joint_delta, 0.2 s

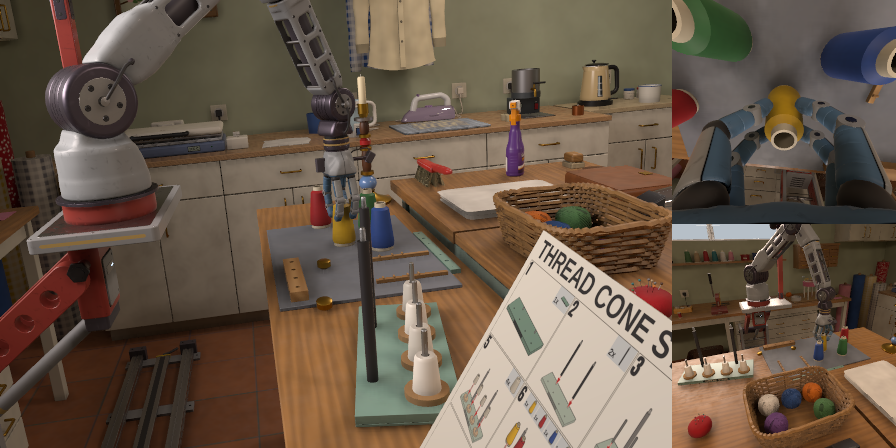R joints -31 47 109 0 23 109, 667 269 86, 0 0 -100, 20 -98 0, 23, tips 19 -19 146, 18 20 146, -18 20 146, -18 -20 146. Torso joints 523. Base. Camera 500 -1141 458, 10 96 -27, 99 -13 -8

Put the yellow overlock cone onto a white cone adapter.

R500492502500506500485t500506498i500490497m500488496r500512496 B500500500
